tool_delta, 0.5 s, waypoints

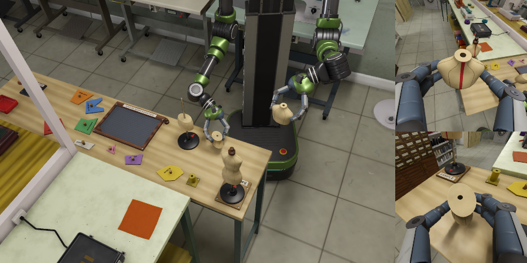R -13 1258 975, 9 46 -88, -99 -5 -13, 32, tips 0 -24 144, 12 25 146, -12 25 146. L 226 952 840, -59 51 -62, -73 0 69, 67, tips 0 42 145, 12 -44 147, -12 -41 146. Base. Camera 1338, -6 78 63, 100 8 0

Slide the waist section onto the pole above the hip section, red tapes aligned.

R574527493455521505486t500531485i500473489m500472489 L491500505500499500485t500482497i500515499m500515498 B500500500
